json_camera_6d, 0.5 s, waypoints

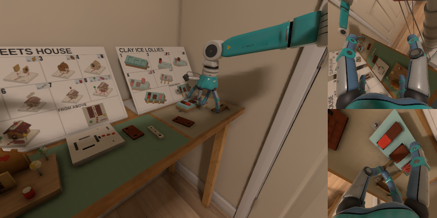R 168 -27 582, -7 86 51, 76 -28 59, 0, tips 0 -5 123, 77 0 121, 0 7 123, -76 0 121. L -258 -43 90, 80 38 47, 30 44 -85, 126, tips 0 73 123, 73 0 123, 0 -73 123, -73 0 123. Base. Camera 265, 0 -90 -43
{"right": {"position": [0.168, -0.027, 0.582], "rotation": [-0.648, -0.429, 0.630, 0.758, -0.282, 0.588], "gripper": 0.000, "thumb": [0.000, -0.005, 0.123], "index": [0.077, 0.000, 0.121], "middle": [0.000, 0.007, 0.123], "ring": [-0.076, 0.000, 0.121]}, "left": {"position": [-0.258, -0.043, 0.090], "rotation": [0.526, -0.816, -0.238, 0.297, 0.439, -0.848], "gripper": 0.126, "thumb": [0.000, 0.073, 0.123], "index": [0.073, 0.000, 0.123], "middle": [0.000, -0.073, 0.123], "ring": [-0.073, 0.000, 0.123]}, "base": [0.000, 0.000, 0.000]}

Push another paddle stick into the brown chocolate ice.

{"right": {"position": [0.155, -0.032, 0.594], "rotation": [-0.648, -0.428, 0.630, 0.758, -0.282, 0.588], "gripper": 0.000, "thumb": [0.000, 0.017, 0.106], "index": [0.076, 0.000, 0.121], "middle": [0.000, -0.025, 0.095], "ring": [-0.077, 0.000, 0.121]}, "left": {"position": [-0.258, -0.043, 0.090], "rotation": [0.527, -0.816, -0.239, 0.297, 0.440, -0.848], "gripper": 0.126, "thumb": [0.000, 0.073, 0.123], "index": [0.073, 0.000, 0.123], "middle": [0.000, -0.073, 0.123], "ring": [-0.073, 0.000, 0.123]}, "base": [0.000, 0.000, 0.000]}
